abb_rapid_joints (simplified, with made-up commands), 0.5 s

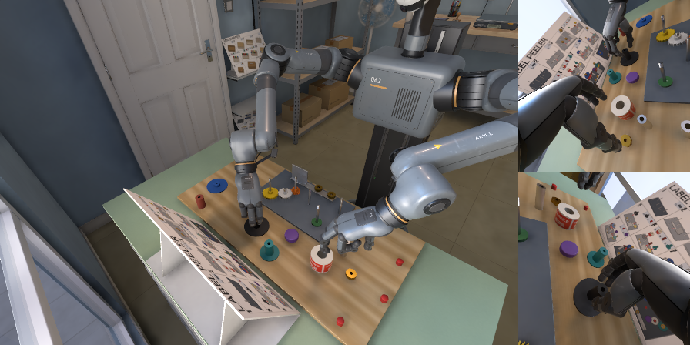R joints 95 52 -104 82 116 -31 -11, 696 -113 65, 0 0 -100, 67 74 0, 31, tips 17 23 123, 26 70 125, 6 70 125, -13 40 67. L joints 102 67 -105 96 118 -35 -13, 653 158 129, 0 0 -100, -65 76 0, 79, tips 17 1 124, 28 -93 126, 6 -95 125, -13 -40 67. Torso joints 606. Base. Camera 1032 287 662, -52 -57 -64, -70 71 -6
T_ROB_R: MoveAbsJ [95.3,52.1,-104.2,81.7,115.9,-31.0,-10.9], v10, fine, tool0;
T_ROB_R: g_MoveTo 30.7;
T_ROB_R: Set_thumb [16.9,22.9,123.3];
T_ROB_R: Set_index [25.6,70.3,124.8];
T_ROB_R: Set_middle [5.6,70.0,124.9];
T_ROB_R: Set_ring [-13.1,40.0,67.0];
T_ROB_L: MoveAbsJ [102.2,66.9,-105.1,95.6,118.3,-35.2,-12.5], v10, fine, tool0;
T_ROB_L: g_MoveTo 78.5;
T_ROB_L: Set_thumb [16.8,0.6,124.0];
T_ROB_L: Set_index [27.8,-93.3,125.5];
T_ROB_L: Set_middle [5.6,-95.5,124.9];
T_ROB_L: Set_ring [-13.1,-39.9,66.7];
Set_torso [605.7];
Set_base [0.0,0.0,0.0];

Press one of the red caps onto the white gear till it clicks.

T_ROB_R: MoveAbsJ [94.3,51.6,-104.2,81.2,115.5,-30.3,-11.2], v20, fine, tool0;
T_ROB_R: g_MoveTo 0.0;
T_ROB_R: Set_thumb [18.7,48.6,116.1];
T_ROB_R: Set_index [24.0,52.9,121.3];
T_ROB_R: Set_middle [5.6,52.3,119.9];
T_ROB_R: Set_ring [-13.1,40.0,64.5];
T_ROB_L: MoveAbsJ [102.8,64.6,-109.1,93.2,113.6,-31.4,-3.2], v60, fine, tool0;
T_ROB_L: g_MoveTo 41.9;
T_ROB_L: Set_thumb [16.9,-18.1,123.9];
T_ROB_L: Set_index [26.1,-75.4,125.0];
T_ROB_L: Set_middle [5.6,-72.3,125.0];
T_ROB_L: Set_ring [-13.2,-39.9,66.2];
